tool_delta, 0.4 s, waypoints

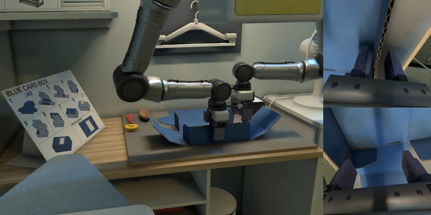R 314 380 1163, 1 100 -3, -17 3 98, 91. L 199 424 1057, 0 100 0, 17 0 -98, 34. Base. Camera 479, 0 28 96, 100 2 0

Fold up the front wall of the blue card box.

R498502506497500500499 L500499500500500500466 B500500500
